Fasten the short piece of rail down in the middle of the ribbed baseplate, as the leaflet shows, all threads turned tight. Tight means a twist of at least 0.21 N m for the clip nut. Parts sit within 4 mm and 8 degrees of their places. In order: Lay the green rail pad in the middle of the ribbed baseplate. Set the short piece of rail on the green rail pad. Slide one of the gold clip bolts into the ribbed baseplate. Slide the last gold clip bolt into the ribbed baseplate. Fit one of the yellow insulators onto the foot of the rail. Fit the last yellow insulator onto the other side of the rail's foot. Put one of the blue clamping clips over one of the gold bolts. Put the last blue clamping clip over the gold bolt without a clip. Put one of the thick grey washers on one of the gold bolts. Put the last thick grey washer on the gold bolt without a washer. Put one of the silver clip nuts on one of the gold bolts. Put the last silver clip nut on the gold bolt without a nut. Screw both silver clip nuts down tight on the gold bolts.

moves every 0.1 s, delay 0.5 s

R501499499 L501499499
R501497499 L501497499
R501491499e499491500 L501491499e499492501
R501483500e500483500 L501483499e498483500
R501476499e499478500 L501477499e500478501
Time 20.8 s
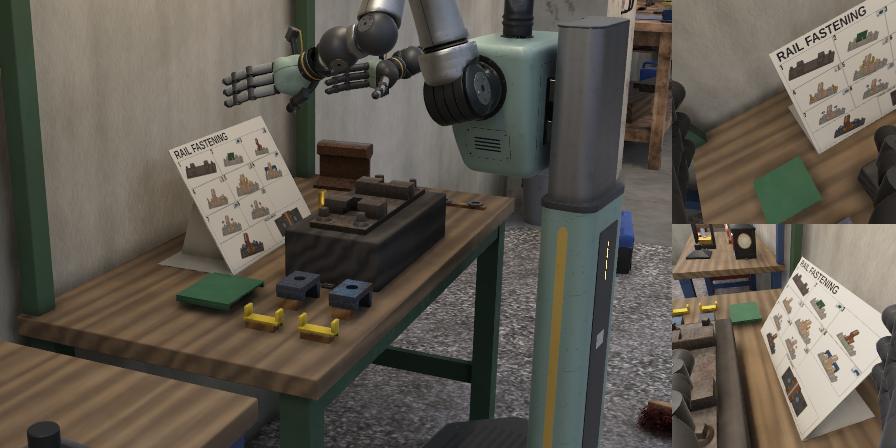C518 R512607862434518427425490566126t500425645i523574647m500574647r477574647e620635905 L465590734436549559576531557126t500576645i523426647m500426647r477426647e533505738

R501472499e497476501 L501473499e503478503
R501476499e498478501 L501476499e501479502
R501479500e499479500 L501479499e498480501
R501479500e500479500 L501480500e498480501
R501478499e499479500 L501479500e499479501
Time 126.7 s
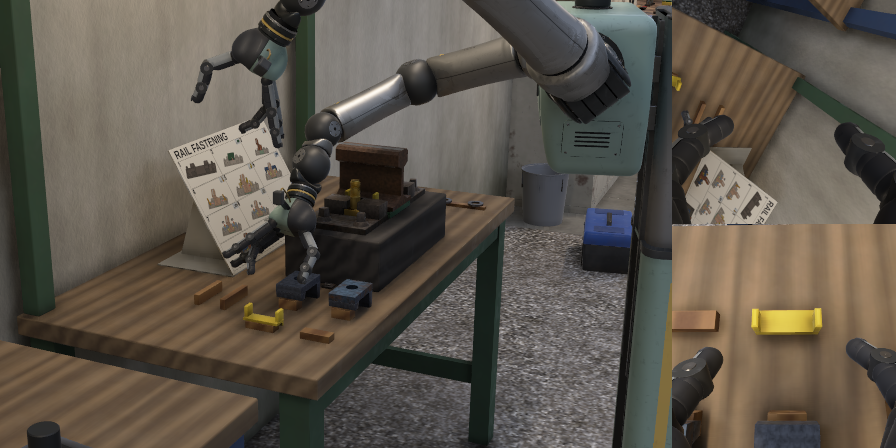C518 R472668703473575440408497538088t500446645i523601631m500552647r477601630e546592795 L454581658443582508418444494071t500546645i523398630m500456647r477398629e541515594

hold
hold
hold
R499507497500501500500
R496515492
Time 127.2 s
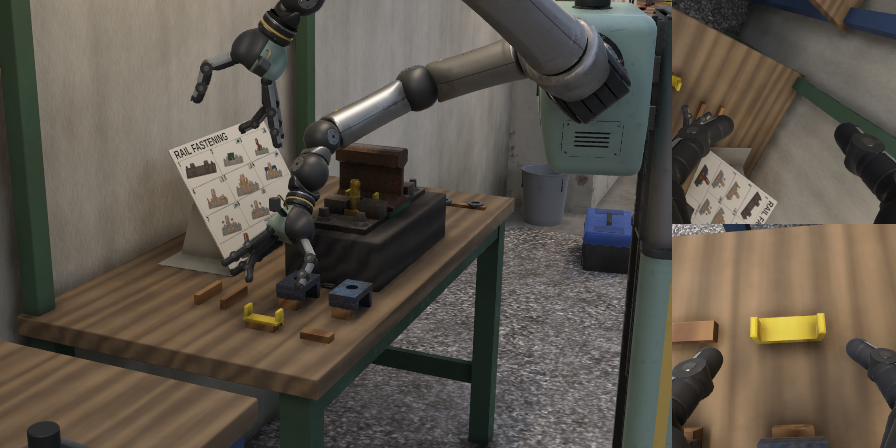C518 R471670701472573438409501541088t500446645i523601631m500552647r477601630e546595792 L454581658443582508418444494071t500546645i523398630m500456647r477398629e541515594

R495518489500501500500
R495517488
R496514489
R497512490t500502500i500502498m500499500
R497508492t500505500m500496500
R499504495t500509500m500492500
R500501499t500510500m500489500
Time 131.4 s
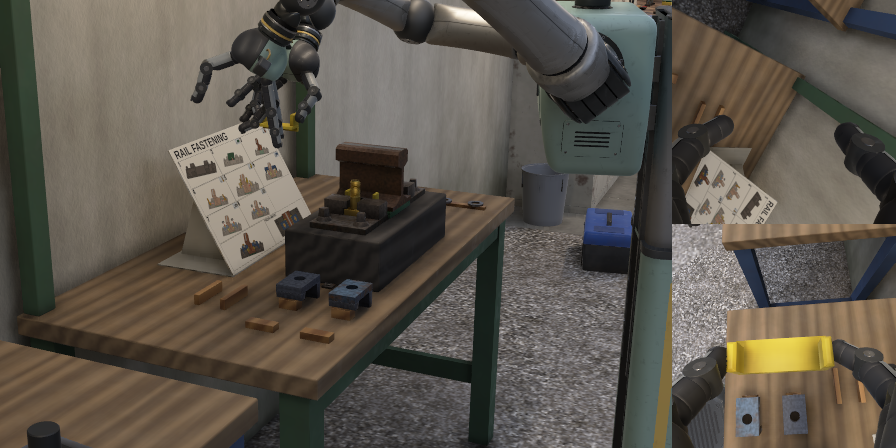C518 R475587709471573439410500543068t500453645i523587641m500539646r477578645e547559803 L454581658443582508418444494071t500546645i523398630m500456647r477398629e541515594

R526500547e539495530
R526499546e538498526
R526500546
R525500546t500511499m500483497
R524499545e538496517
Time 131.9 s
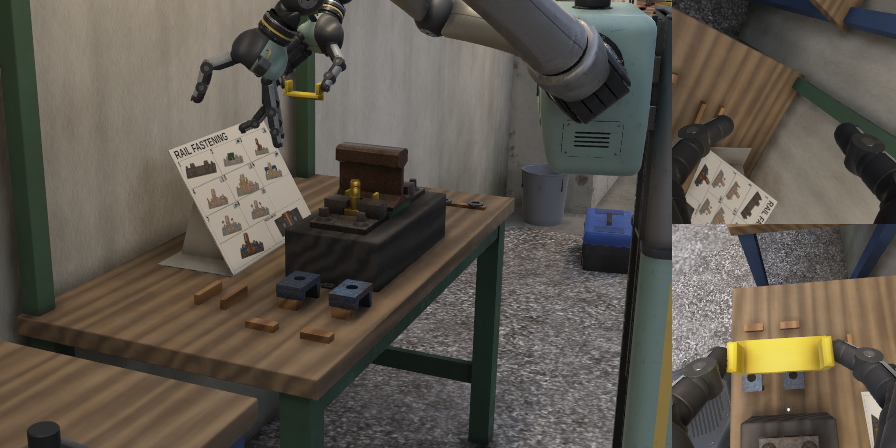C518 R488581733471573438410500543068t500454645i523587641m500539647r477578645e564557821 L454581658443582508418444494071t500546645i523398630m500456647r477398629e541515594

R524499545e538493514
R525499546e536496511
R526501546e534499509
R525503545t500510500m500485498e531498506
R524509545e530500505
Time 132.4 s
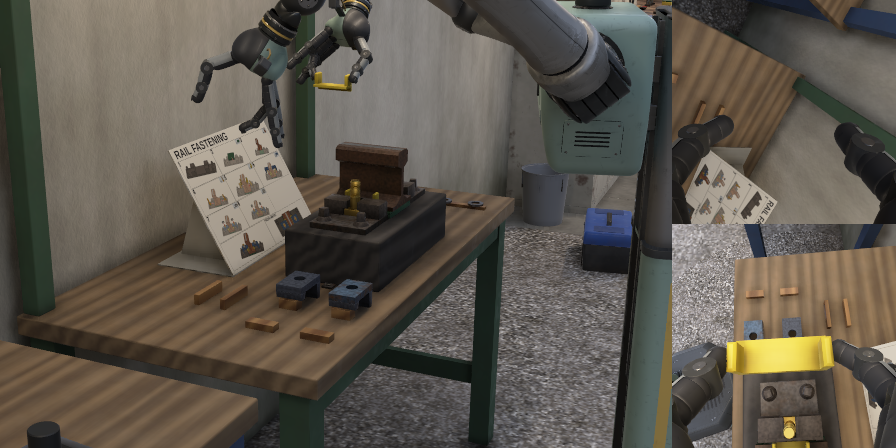C518 R501581759471573438410500543068t500453645i523587641m500539646r477578645e587556834 L454581658443582508418444494071t500546645i523398630m500456647r477398629e541515594

R523516542t500509500m500486498
R521526537
R518534532t500510500m500484498
R514541525t500511499m500484497
R511546519
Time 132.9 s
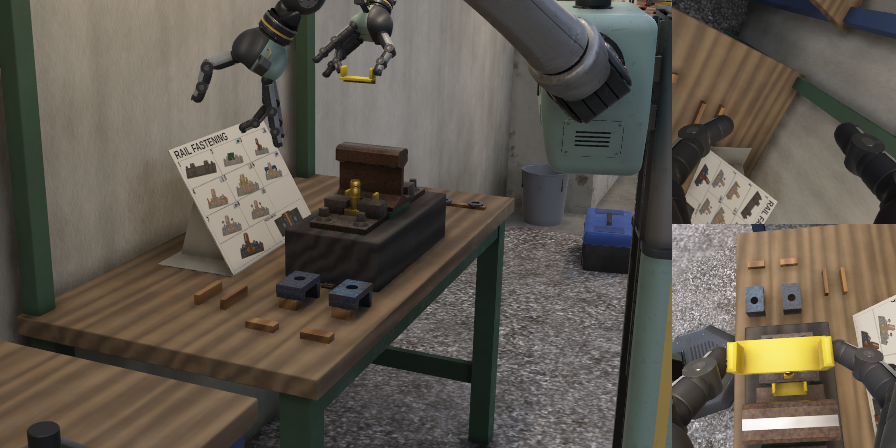C518 R515582784471573438410500543068t500453645i523587641m500539646r477578645e607556839 L454581658443582508418444494071t500546645i523398630m500456647r477398629e541515594

R508548513
R507548510t500511500
R506549507
R505550505
R503545501t500510500m500485498
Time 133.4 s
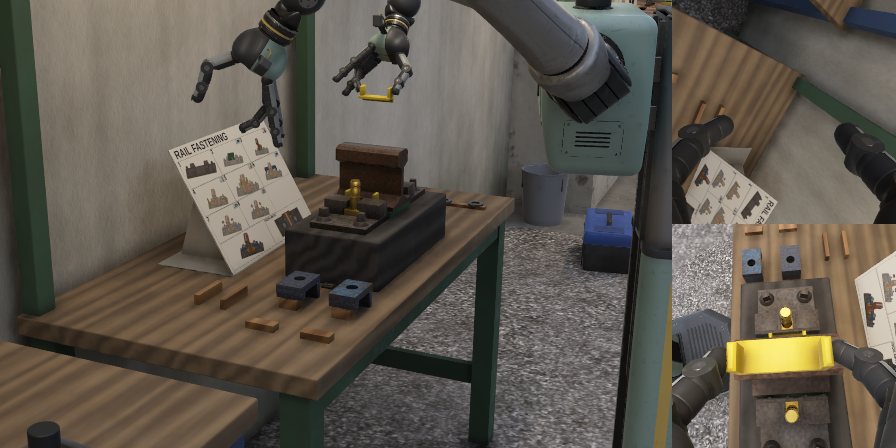C518 R524600803471573438410501543068t500453645i523587641m500539646r477578645e619562840 L454581658443582508418444494071t500546645i523398630m500456647r477398629e541515594

R501539499
R500527497t500511499m500484497
R500519497
R501509498t500512499m500483497
hold
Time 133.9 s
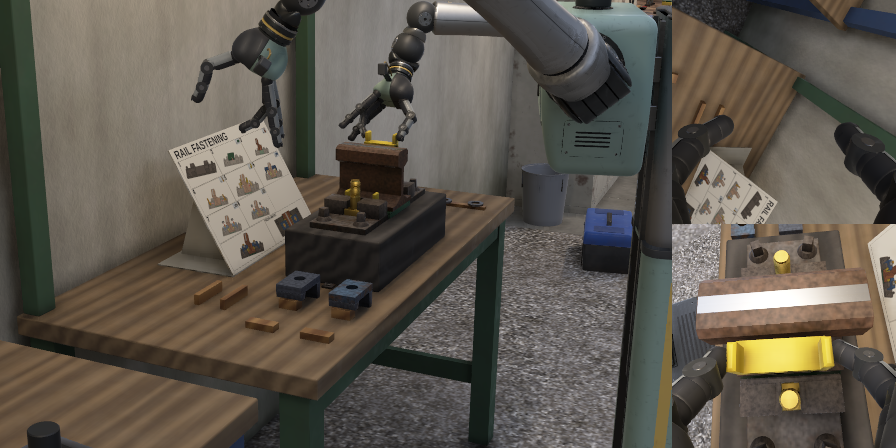C518 R527628808471573438410501543068t500453645i523587641m500539646r477578645e623566840 L454581658443582508418444494071t500546645i523398630m500456647r477398629e541515594

Rt500511500
Rm500484498
Rt500510500
hold
R500498498t500511499m500483497
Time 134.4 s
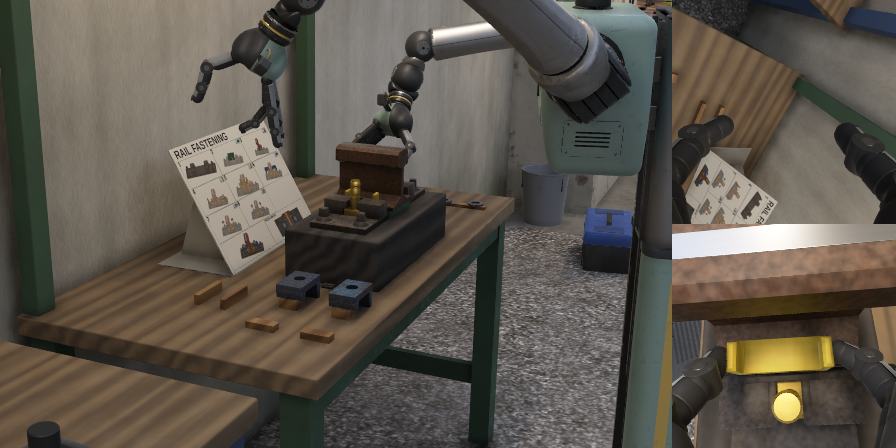C518 R527640807471573438410501543068t500453645i523587641m500539646r477578645e622567840 L454581658443582508418444494071t500546645i523398630m500456647r477398629e541515594

R500498497t500512499
hold
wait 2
R500500499501500500500t500510500m500484498
R499501499502499499500
R499501498502499498500
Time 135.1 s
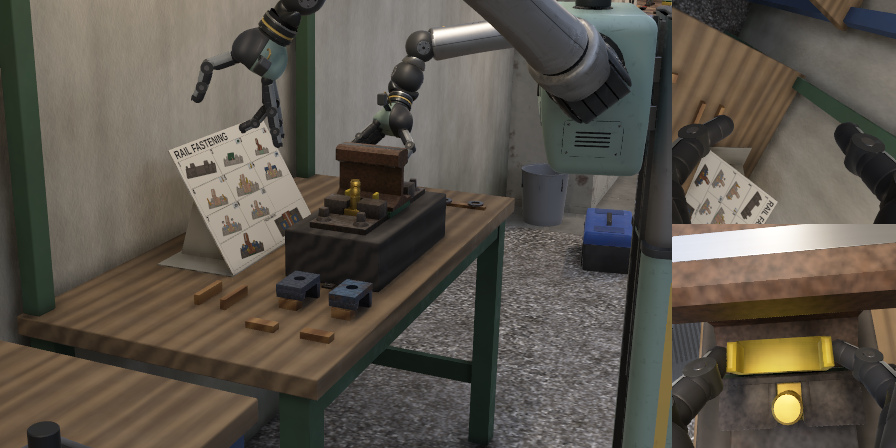C518 R527639807471573438410500543068t500453645i523587641m500539646r477578645e621567840 L454581658443582508418444494071t500546645i523398630m500456647r477398629e541515594

R499501498502500498500m500484497
R499504498502500499500t500512499m500483497
R500507498503500499500m500482497
R501509498503500499500
R501508498503500499500
R501507500
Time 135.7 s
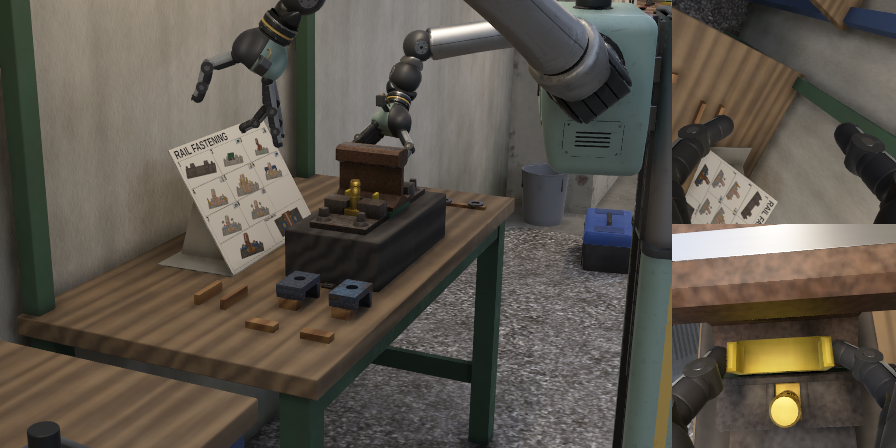C518 R526640807473576440410501543068t500453645i523587641m500539646r477578645e619567841 L454581658443582508418444494071t500546645i523398630m500456647r477398629e541515594

R502506501501500499500t500511499m500484497
R502505501
R501505500
R501505500t500510500
R502505500499500501500
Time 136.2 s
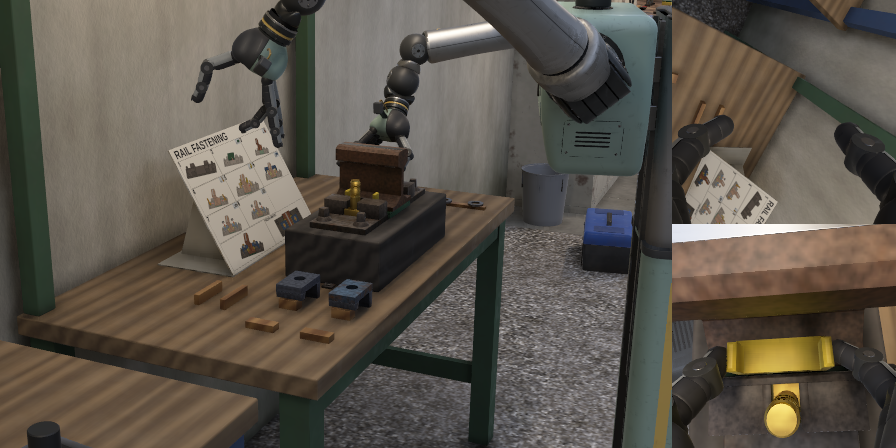C518 R526645806475579444409501542068t500453645i523587641m500539646r477578645e617568840 L454581658443582508418444494071t500546645i523398630m500456647r477398629e541515594

R502506500497500502500m500485498
R502505500495500503500m500485498
R501503500495500502500t500512499m500484497
R501502500497500502500m500483497
hold
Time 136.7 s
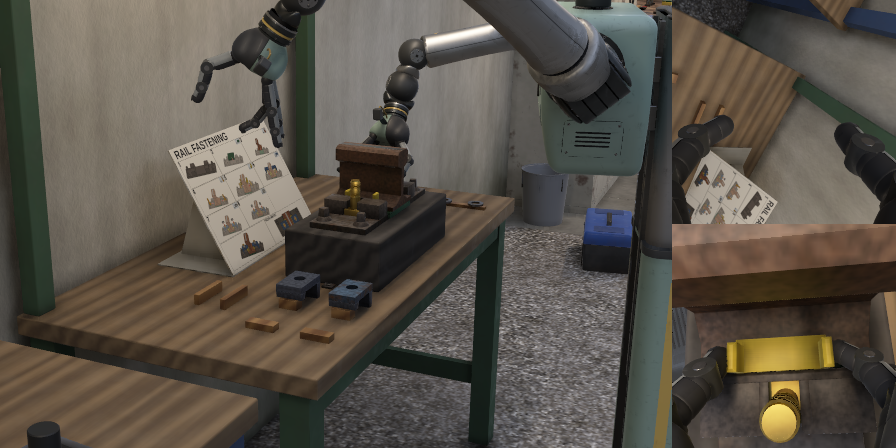C518 R526648807475579444409502542068t500453645i523587641m500539646r477578645e617568840 L454581658443582508418444494071t500546645i523398630m500456647r477398629e541515594

hold
R501499499499501499500t500509500m500487498
Rt500503500m500496500
Rt500499500m500500501
Rm500501500
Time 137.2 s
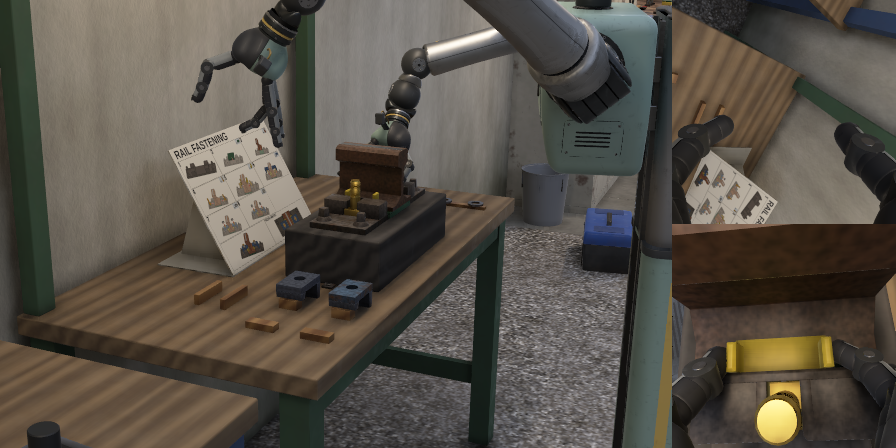C518 R526651807472574438409501542068t500453645i523587641m500539646r477578645e618569840 L454581658443582508418444494071t500546645i523398630m500456647r477398629e541515594

Rt500499500
Rt500499500m500500499
Rt500497500m500502500
Rt500493500i500505497m500509500r500508496
R501499499t500490500i500508494m500513500r500514492
R501497500t500492500i500508494m500511500r500514492
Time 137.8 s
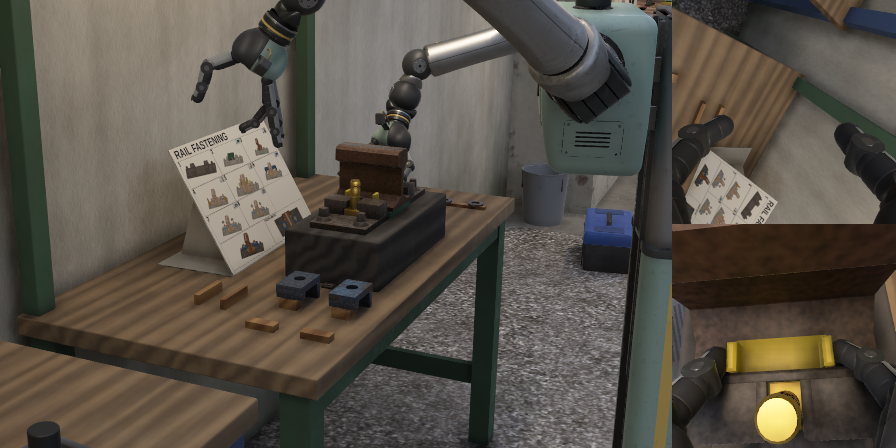C518 R526651807472573438410502543073t500451645i523587641m500541646r477578645e618569840 L454581658443582508418444494071t500546645i523398630m500456647r477398629e541515594

R502489503t500496500i500508494r500513491
R503477505501500501500t500500499i500509493r500512491
R503464504t500502500i500507494r500510492
R502455502501499500500t500501500
R499450496502499499500i500502498
R496449491503500498500t500502500m500498500
R492452483503500498500t500506500m500495500r500501499
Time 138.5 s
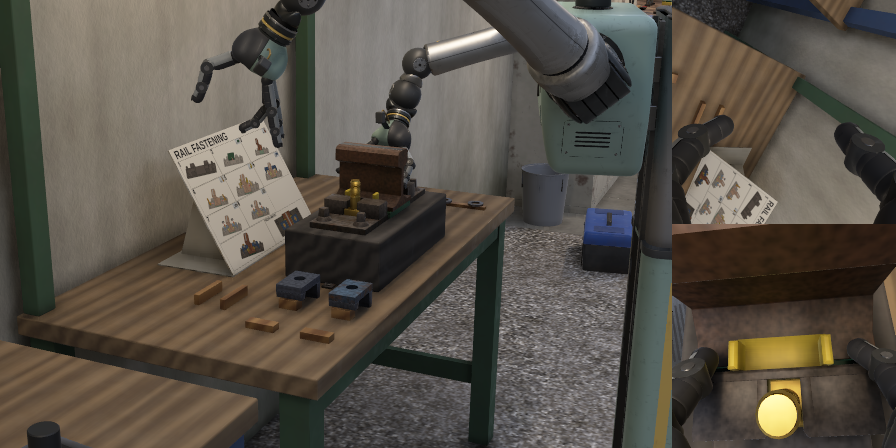C518 R527648808472573438410502543093t500443645i523597634m500553646r477594636e620568840 L454581658443582508418444494071t500546645i523398630m500456647r477398629e541515594

R487456475503500499500t500509500e483491499
R483466465503500499500t500504500m500494500e476491499
R480476459503500499500t500502500m500495500e470493497
R478486454503499498500m500495500e464492497
R476492452502499499500t500502500
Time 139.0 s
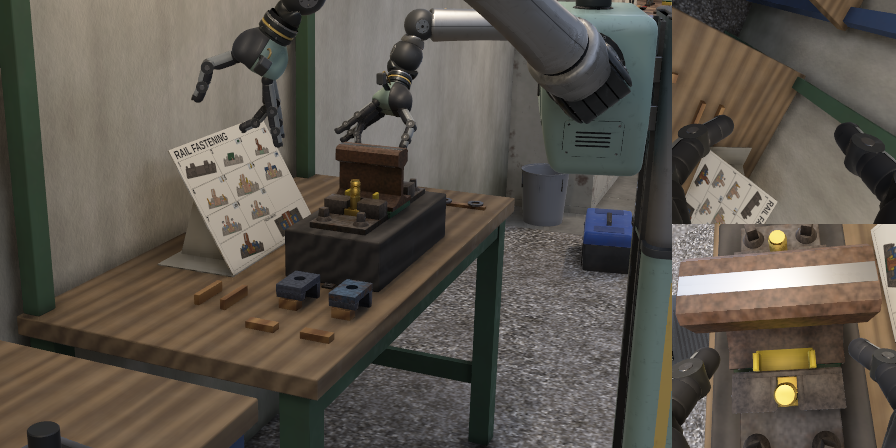C518 R525620806473576441410501543089t500446645i523600632m500552646r477602629e620565841 L454581658443582508418444494071t500546645i523398630m500456647r477398629e541515594

R476496452502500499500t500503500
R477498452503500499500t500504500
R476499452503500499500t500502500m500495500r500500501
R476500453503500499500t500507500i500500499m500486499r500497503
R477504453503500499500t500501500i500503497m500501500r500500501
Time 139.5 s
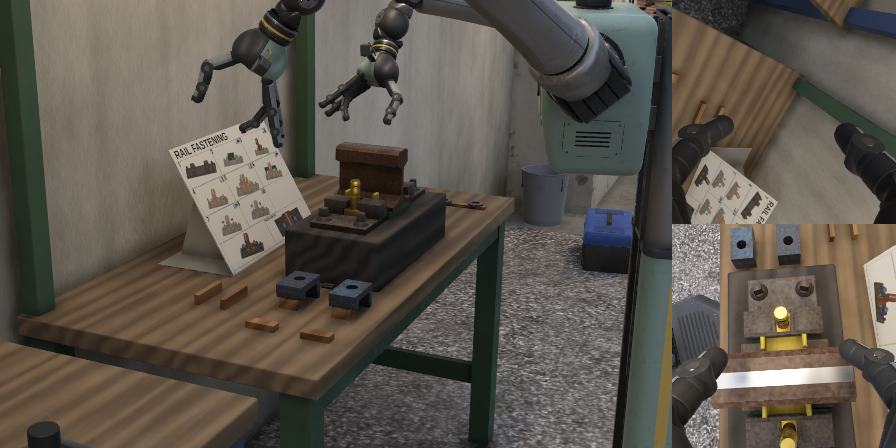C518 R515609787475580445409501542078t500450645i523600632m500545646r477602629e604560839 L454581658443582508418444494071t500546645i523398630m500456647r477398629e541515594

R478509454504500499500t500501500m500504500e455496477
R479518458504501499500i500504496r500501499e459499477
R482527464503501500500
R486538471503500499500i500504496r500502498
R491545479503500499500i500504496
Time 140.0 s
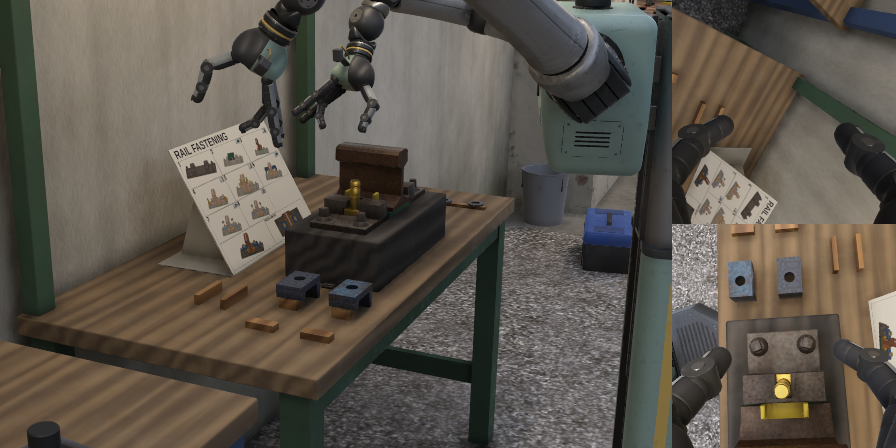C518 R500609759478584450409501542064t500455645i523598633m500537646r477601630e580558831 L454581658443582508418444494071t500546645i523398630m500456646r477398629e541515594

R494549486502500499500i500504496
R496550490502500500500e486520489
R497551491503500500500e487518487
R497549490503500499500
R496547489502500499500i500504496
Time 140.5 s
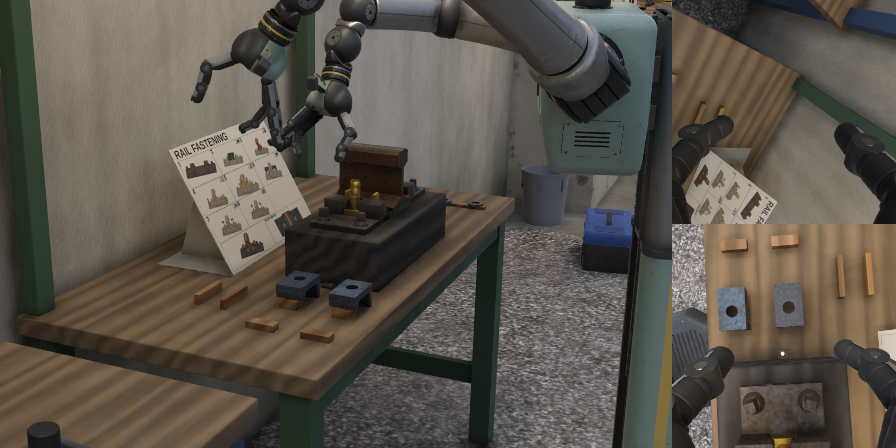C518 R490627741480588456410501543071t500455645i523598633m500544646r477600631e561563819 L454581658443582508418444494071t500546645i523398630m500456647r477398629e541515594

R496544489502501500500
R496533490
R497522492501500500500
R499511495i500504496
hold
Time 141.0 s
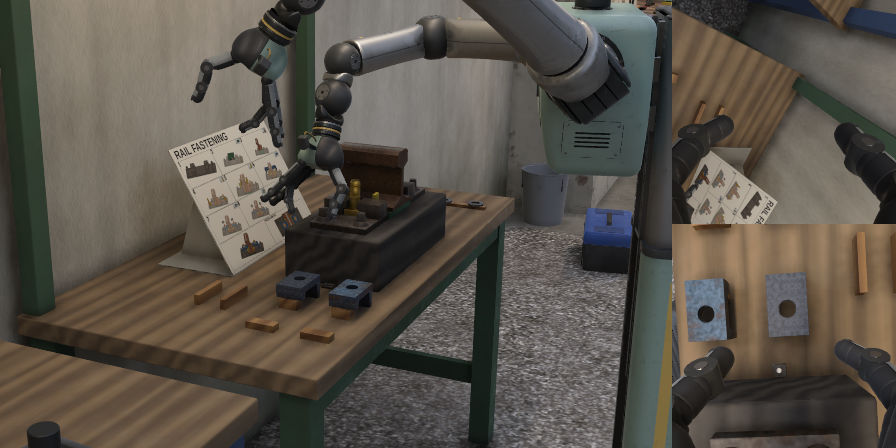C518 R487652736482590460409501542071t500455645i523598633m500544646r477600631e554574812 L454581658443582508418443494071t500546645i523398630m500456647r477398629e541515594

hold
hold
R501499501i500504497
hold
R501500502
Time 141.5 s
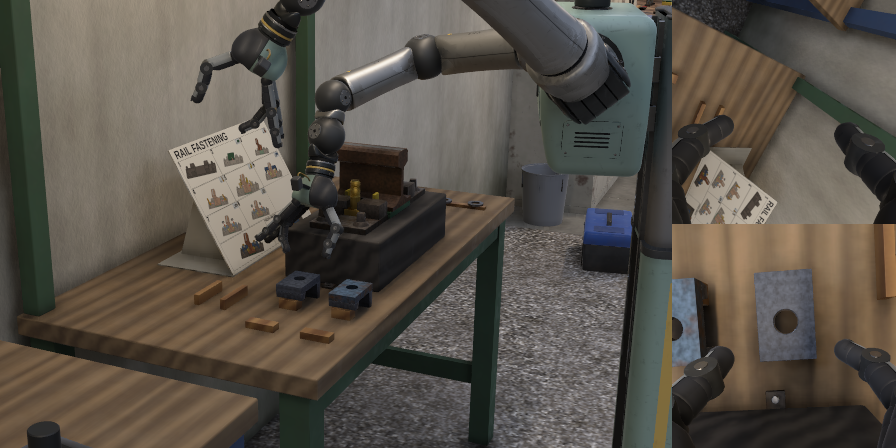C518 R485666731483591462410500543071t500455645i523597634m500544646r477600631e551580807 L454581658443582508418444494071t500546645i523398630m500456647r477398629e541515594

Ri500504496
hold
Ri500504497
hold
R501500500
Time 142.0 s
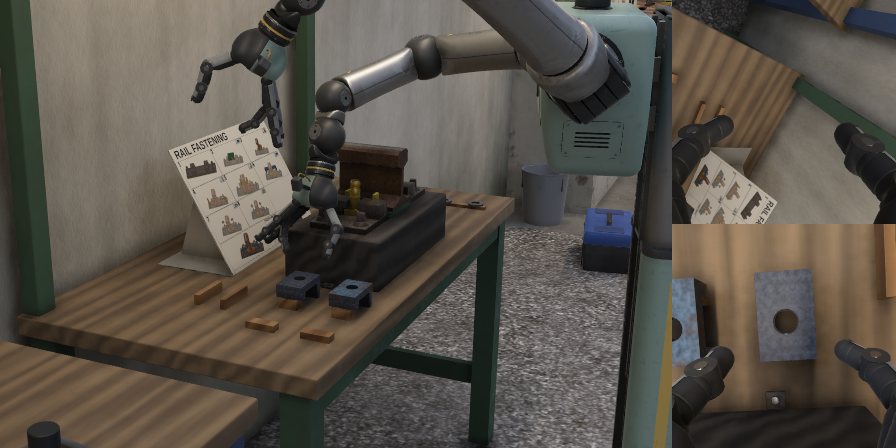C518 R485666732482591462410500543071t500455645i523599632m500544646r477601631e551580807 L454581658443582508418444494071t500546645i523398630m500456647r477398629e541515594

R500507497i500501499
R498514493500501500500
R496518491e493508488
R496518491e493509487
R497517492e495509489
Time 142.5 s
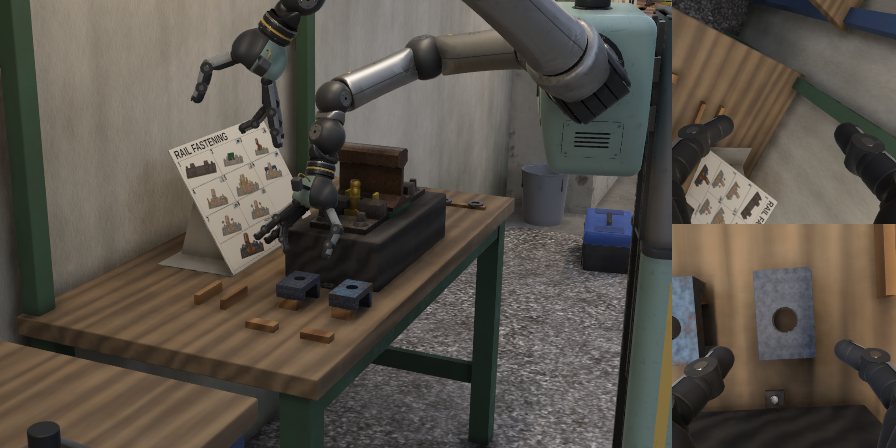C518 R485666732482591462410500543071t500455645i523602629m500544646r477601631e551580807 L454581658443582508418444494071t500546645i523398630m500456647r477398629e541515594

R498515493t500502500m500498500r500502498
R499511496t500505500m500494500
R499506497t500508500m500491500
R500502499t500511500m500489500
R501500500t500512500m500489500
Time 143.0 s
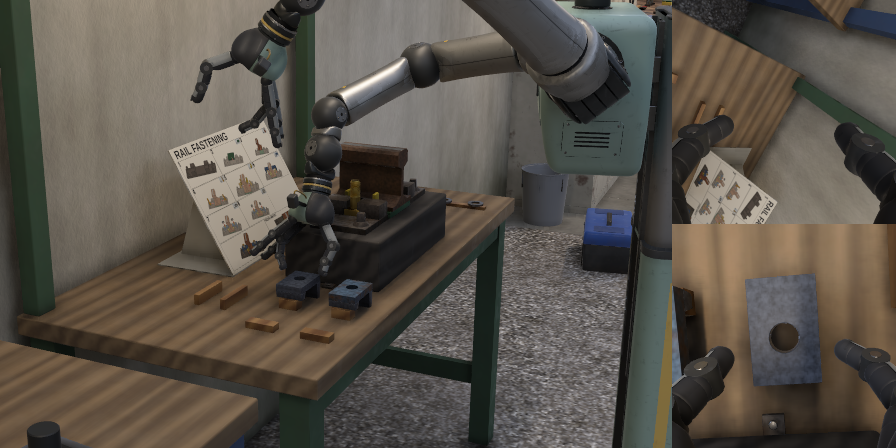C518 R483677727482591462410501543071t500455645i523602629m500544646r477601631e549585802 L454581658443582508418444494071t500546645i523398630m500456647r477398629e541515594

Rt500507499i500499501m500490499r500502498
Rt500515497i500495504m500476494r500499501
Rt500524492i500494505m500461485r500496503
Rt500527491i500494505m500458482r500494505
Rt500530490i500494505m500456481r500493505
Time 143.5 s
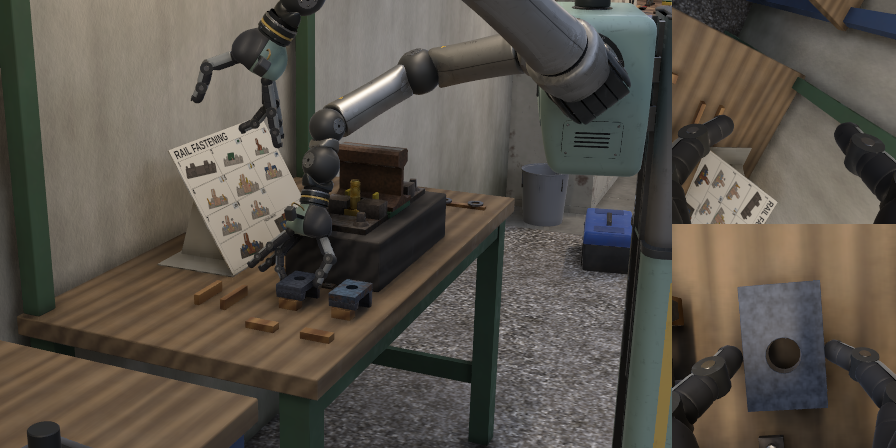C518 R482679726482591462410500543052t500464645i523602629m500534647r477600632e548587800 L454581658443582508418444494071t500546645i523398630m500456647r477398629e541515594

Ri500494505r500493505
Ri500493505
Ri500494504r500494504
hold
Ri500496502r500496503
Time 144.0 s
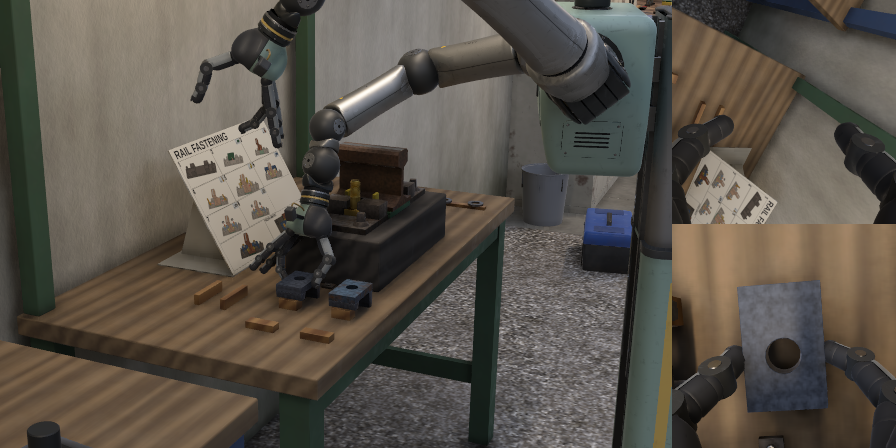C518 R482679726482591462410500543049t500466645i523596635m500533646r477594636e548587800 L454581658443582508418444494071t500546645i523398630m500456647r477398629e541515594

hold
Ri500496502r500499500
R501497500i500495502r500502498
R501490500
R501480501i500495502
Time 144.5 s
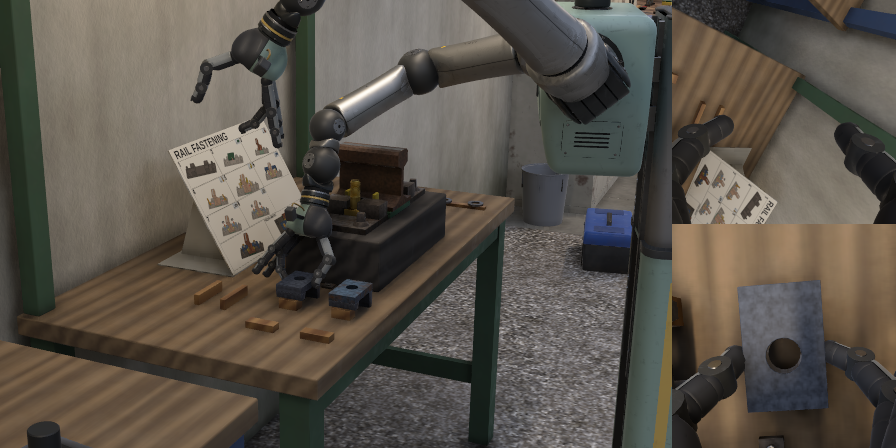C518 R482679726482591462410500543049t500466645i523587641m500533646r477587641e548587800 L454581658443582508418444494071t500546645i523398630m500456647r477398629e541515594

R500470501499496501500i500496502
R502465502500491501500
R501468502500486500500e493479497
R501474502500483500500e492480494
R501479503500482500500e493483493
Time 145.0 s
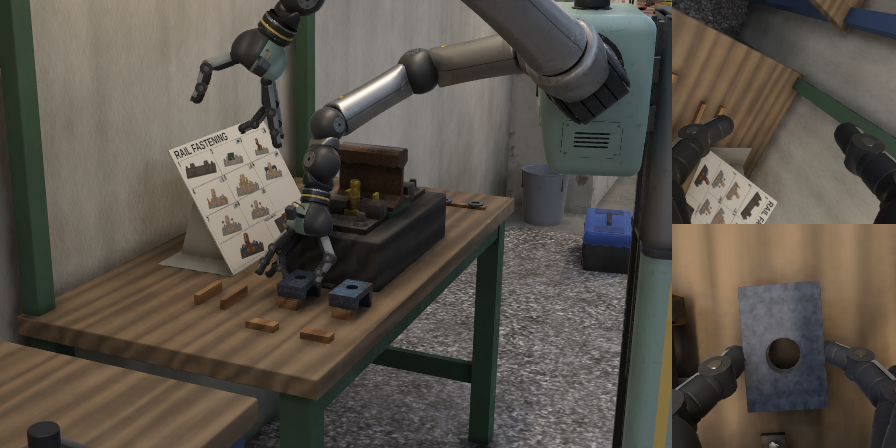C518 R482676726482591462410500544049t500466645i523581643m500533646r477584643e548586801 L454581658443582508418444494071t500546645i523398630m500456647r477398629e541515594

R502481503500482500500e491484491
R502480504500481500500e493484490
R503480505500481500500e492483489 Le498501501
R504482506500482500500e492483488 Le497501502
R504483506500482500500e492484487
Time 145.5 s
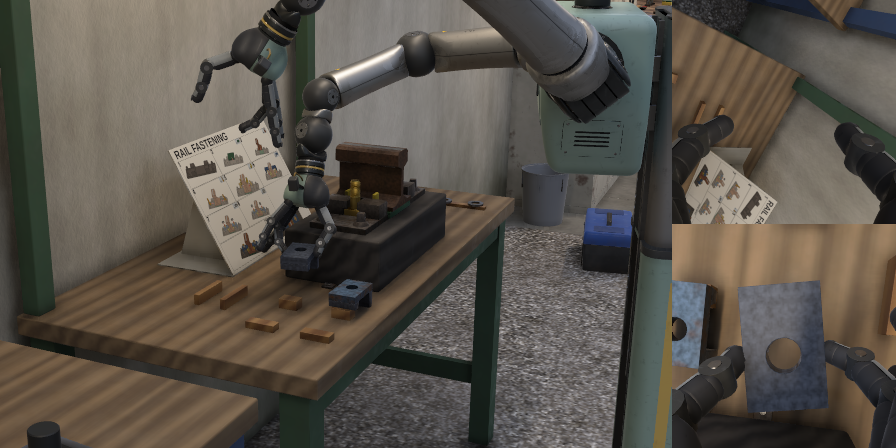C518 R483662727492591459402500519049t500466645i523578645m500533646r477584643e546576801 L454581658443582508418444494071t500546645i523398630m500456647r477398629e541515594

R504485507500482500500e491484486
R505486508500482500500e491484486
R506486509500482500500e493484484
R506487509500481500500e492485482
R506487509500481500500e492486481
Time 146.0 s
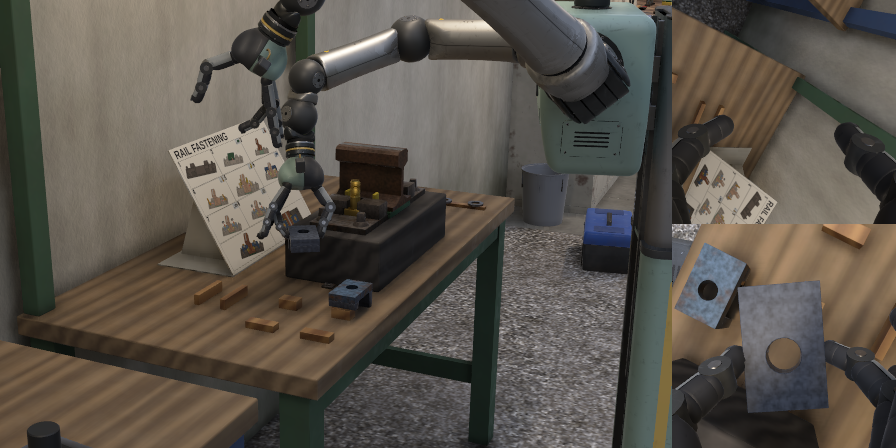C518 R484654730507591458401500484049t500466645i523578645m500533646r477584643e542567796 L454581658443582508418444494071t500546645i523398630m500456647r477398629e541516594

R506488510500482500500e493485480
R507489510500482500500
R507489510500482500500
R507489510500482500500
R507489509500482500500
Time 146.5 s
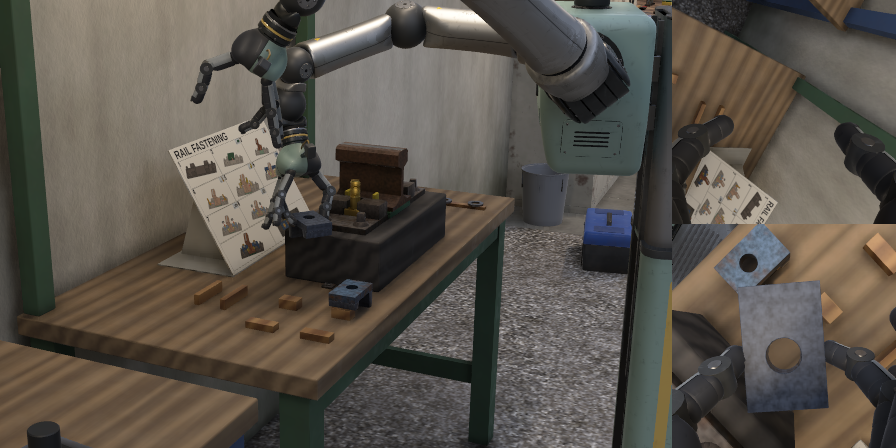C518 R487648734521591463413500451049t500466645i523578645m500533646r477584643e539559789 L454581658443582508418444494071t500546645i523398630m500456647r477398629e541515594

R507489509501481500500
R507490509501482500500
R507489510500482500500
R508490511500482500500
R508491510500482500500
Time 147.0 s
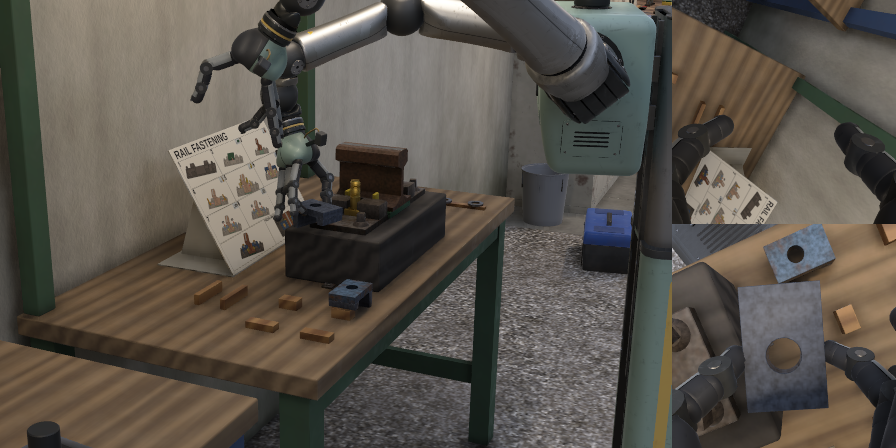C518 R490643739532590472435500424049t500466645i523578645m500533646r477584643e536551780 L454581658443582508418444494071t500546645i523398630m500456647r477398629e541515594

R508491510500482500500
R508490510500482500500
R508490510500481500500
R508490510500482500500e501486481
R509490510501482500500e502486483
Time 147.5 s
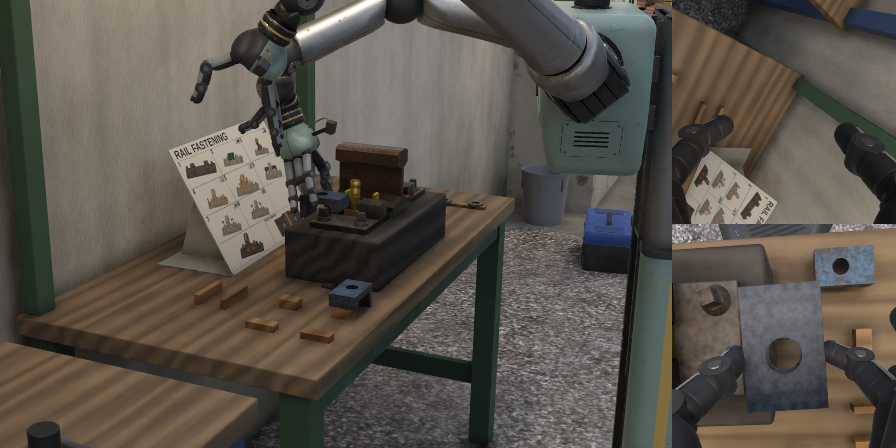C518 R493639744539591485465500406049t500466645i523578645m500533646r477584643e535544771 L454581658443582508418444494071t500546645i523398630m500456647r477398629e541515594

R508490510500482500500e502488486
R508490510500482500500e502489488
R508490510500482500500e503489490
R509491510500482500500
R509491510500482500500
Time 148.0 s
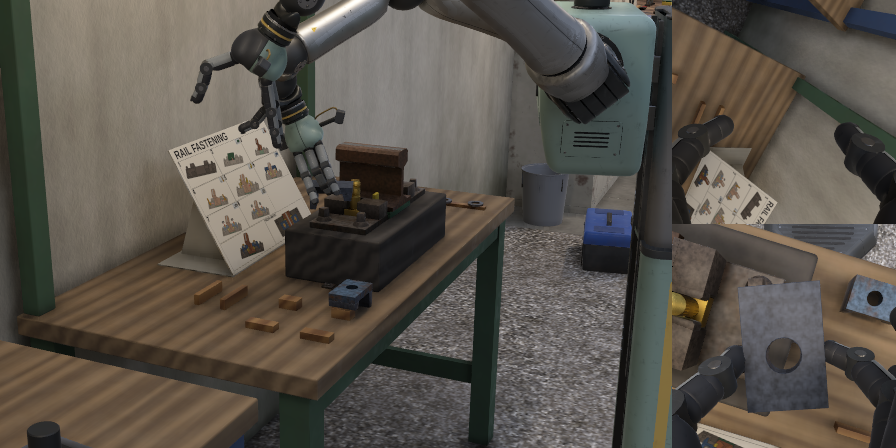C518 R497635750542591500499500400049t500466645i523578645m500533646r477584643e537536764 L454581658443582508418444494071t500546645i523398630m500456647r477398629e541515594

R509490511500482500500
R508490511500482500500
R509491511500482500500e505491501
R510491512500482500500e504493506
R510491513500482500500e505492508
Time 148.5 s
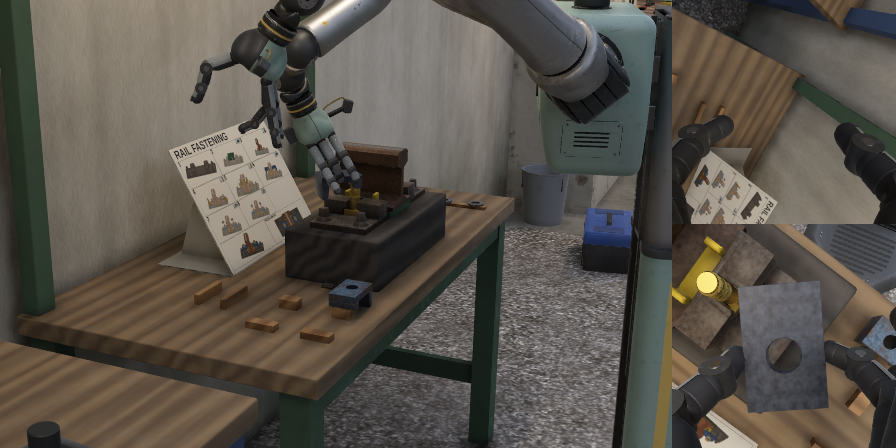C518 R500631755540591514534500406049t500466645i523578645m500533646r477584643e539529762 L454581658443582508418444494071t500546645i523398630m500456647r477398629e541515594

R510492513500482500500
R510494514500482500500e506492510
R511496514500482500500e506495515
R511498514500482500500
R511502514500483500500
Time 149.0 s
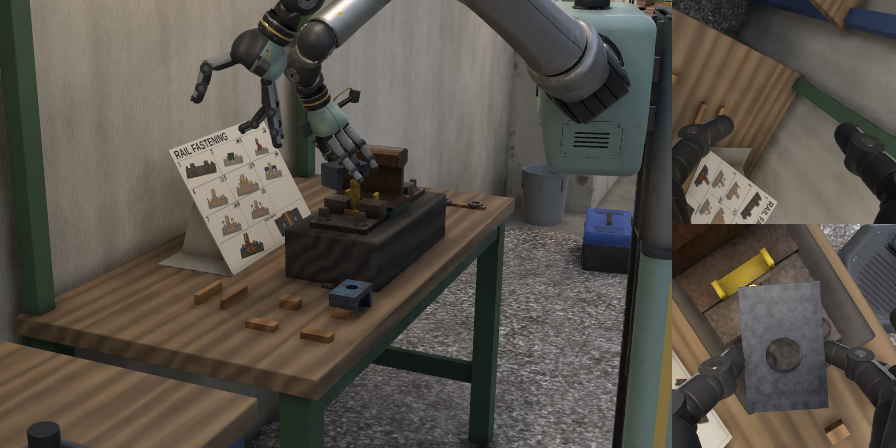C518 R504628762532591527564500423049t500466645i523578645m500533646r477584643e543522766 L454581658443582508418444494071t500546645i523398630m500456647r477398629e541515594

R510506513500485500500e503501514
R508512511500491500500e498511516
R506515509500496500500
R504510506
hold
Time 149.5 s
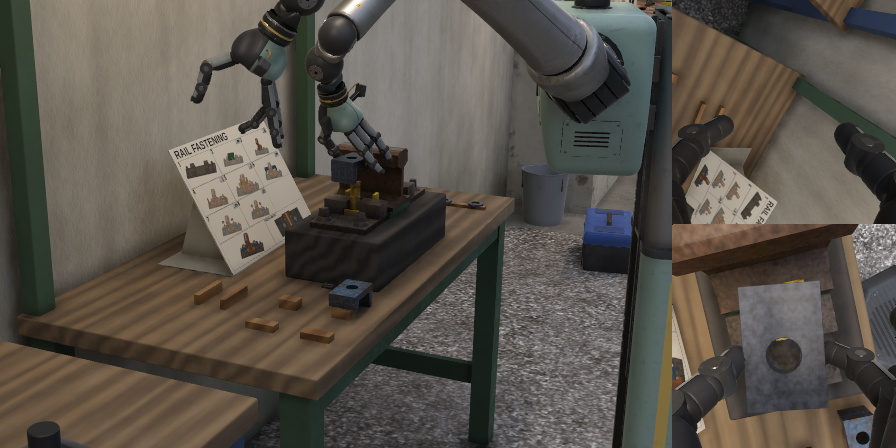C518 R510628771520591537588500452049t500466645i523578645m500533646r477584643e548518773 L454581658443582508418444494071t500546645i523398630m500456647r477398629e541515594

hold
hold
hold
hold
hold
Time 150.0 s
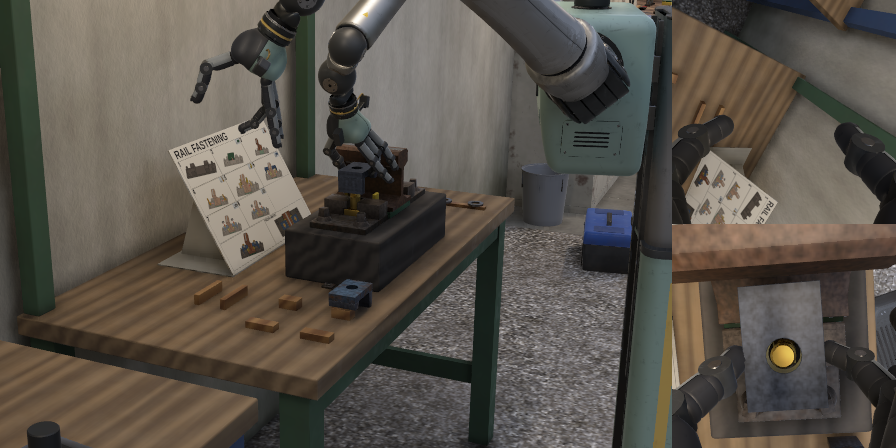C518 R511634774518591538590500457049t500466645i523578645m500533646r477584643e547521779 L454581658443582508418444494071t500546645i523398630m500456647r477398629e541515594

R501497499
hold
R502497499
hold
hold
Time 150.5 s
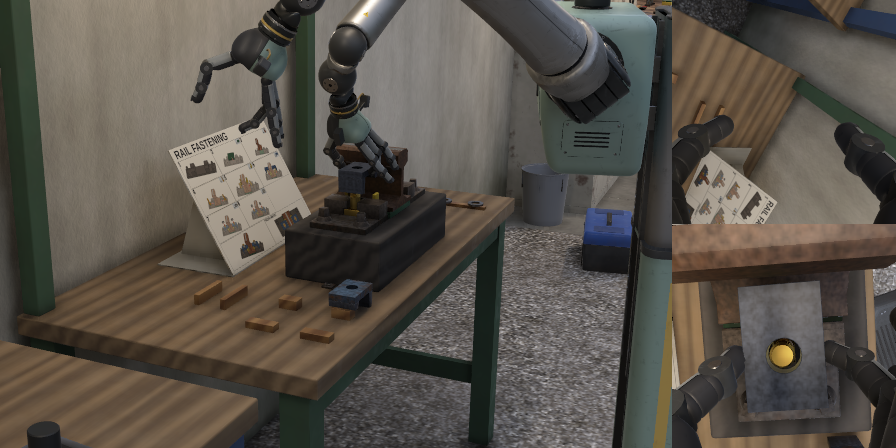C518 R511634774518591538590500457049t500466645i523578645m500533646r477584643e547521779 L454581658443582508418444494071t500546645i523398630m500456647r477398629e541515594

R499498499501500500500
R498500498502500500500
R499503498
R500505499
R501505500
